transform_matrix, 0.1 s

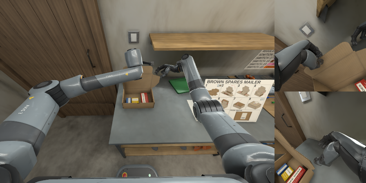R 742 -181 976, -19 72 -67, 96 27 2, 47, tips 16 15 123, 26 78 125, 6 78 125, -13 41 67. L 685 0 1081, 33 1 -94, -94 -2 -33, 0, tips 17 -42 121, 24 -56 123, 6 -56 123, -13 -42 57. Base. Head -1 47. Camera 130 -1 1426, 69 -1 -73, -1 -100 0
right matrix: -0.202 0.961 -0.187 0.742 0.642 0.274 0.716 -0.181 0.740 0.025 -0.673 0.976; gripper: 0.047; thumb: 0.016 0.015 0.123; index: 0.026 0.078 0.125; middle: 0.006 0.078 0.125; ring: -0.013 0.041 0.067
left matrix: 0.021 -0.944 0.330 0.685 -1.000 -0.019 0.010 0.000 -0.003 -0.331 -0.944 1.081; gripper: 0.000; thumb: 0.017 -0.042 0.121; index: 0.024 -0.056 0.123; middle: 0.006 -0.056 0.123; ring: -0.013 -0.042 0.057
base: 0.000 0.000 0.000
head: -0.009 0.815

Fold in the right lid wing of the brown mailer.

right matrix: -0.205 0.960 -0.190 0.738 0.641 0.279 0.715 -0.171 0.739 0.025 -0.673 0.974; middle: 0.006 0.078 0.124
left matrix: 0.026 -0.942 0.334 0.683 -1.000 -0.024 0.011 0.000 -0.003 -0.334 -0.942 1.075; thumb: 0.022 -0.070 0.106; index: 0.023 -0.041 0.116; middle: 0.006 -0.041 0.115; ring: -0.013 -0.041 0.057
head: -0.010 0.815
